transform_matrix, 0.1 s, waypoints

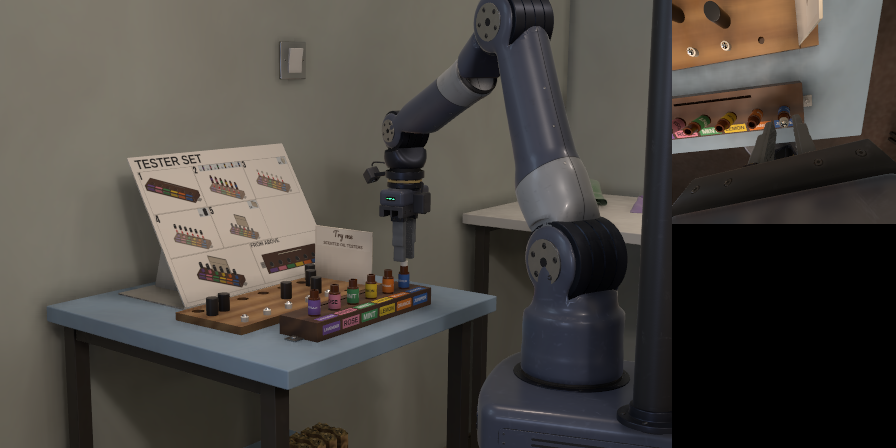R 395 -282 897, 0 0 -100, -17 -99 0, 26. Base. Camera -87 1387 1240, 34 -93 -16, -94 -35 0
matrix: 0.986 -0.166 0.001 0.395 -0.166 -0.986 0.003 -0.282 0.000 -0.003 -1.000 0.897; gripper: 0.026
base: 0.000 0.000 0.000

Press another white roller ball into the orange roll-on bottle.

matrix: 0.986 -0.166 0.002 0.397 -0.166 -0.986 0.002 -0.282 0.002 -0.002 -1.000 0.912
base: -0.001 -0.001 -0.001
